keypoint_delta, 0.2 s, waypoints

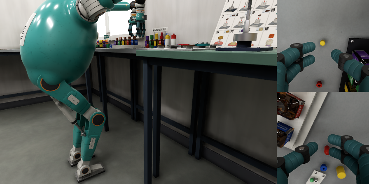R 16 -68 1260, -1 100 0, 40 0 92, 15, tips 0 -16 143, 12 16 145, -12 17 145. L -35 -88 1548, 0 100 0, 81 0 59, 24, tips 0 22 146, 12 -20 146, -12 -20 146. Base. Camera 883, 0 28 96, 100 2 0

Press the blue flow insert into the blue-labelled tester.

R544515479503500491497500511t500496502i500504502m500504502 L500500500496500497504500503t500500501i500500500m500500500
